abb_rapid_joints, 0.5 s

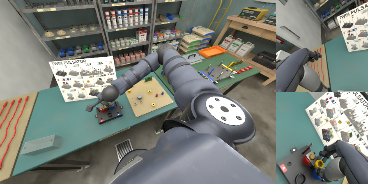R joints 87 36 -110 121 -143 70 -87, 484 -82 89, 0 1 -100, 99 12 1, 18, tips 15 30 124, 25 63 126, 6 64 125, -10 40 63, -21 39 56. L joints 79 50 -48 104 62 -98 41, 573 264 348, 0 0 -100, -100 0 0, 96, tips 15 12 123, 21 -106 124, 4 -106 125, -13 -107 122, -28 -104 102. Torso joints 708. Base. Head -39 51. Camera 109 -49 605, 49 -39 -78, -63 -78 0
T_ROB_R: MoveAbsJ [86.9,36.1,-109.6,120.7,-142.9,70.4,-86.8], vmax, fine, tool0;
T_ROB_R: g_MoveTo 18.4;
T_ROB_R: Set_thumb [14.6,30.1,124.1];
T_ROB_R: Set_index [24.6,63.3,125.6];
T_ROB_R: Set_middle [6.0,63.8,125.4];
T_ROB_R: Set_ring [-9.8,40.4,62.6];
T_ROB_R: Set_little [-21.0,39.5,56.4];
T_ROB_L: MoveAbsJ [78.6,49.7,-47.8,103.6,62.0,-97.9,40.7], vmax, fine, tool0;
T_ROB_L: g_MoveTo 96.0;
T_ROB_L: Set_thumb [15.1,12.0,123.1];
T_ROB_L: Set_index [21.1,-105.7,124.2];
T_ROB_L: Set_middle [4.0,-106.2,125.3];
T_ROB_L: Set_ring [-12.5,-106.9,121.5];
T_ROB_L: Set_little [-28.1,-104.4,102.2];
Set_torso [707.6];
Set_base [0.0,0.0,0.0];
Set_head [-38.9,51.0];

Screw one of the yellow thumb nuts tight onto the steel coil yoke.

T_ROB_R: MoveAbsJ [85.4,16.9,-106.1,104.7,-120.6,104.8,-35.4], vmax, fine, tool0;
T_ROB_R: g_MoveTo 3.6;
T_ROB_R: Set_thumb [18.1,42.7,119.9];
T_ROB_R: Set_index [23.1,54.8,123.7];
T_ROB_R: Set_middle [5.7,55.9,122.6];
T_ROB_R: Set_ring [-9.7,41.3,57.2];
T_ROB_R: Set_little [-21.3,40.8,52.5];
T_ROB_L: MoveAbsJ [78.5,49.8,-47.7,103.7,62.1,-97.8,40.6], vmax, fine, tool0;
Set_base [-0.1,0.0,0.0];
Set_head [-38.7,50.9];
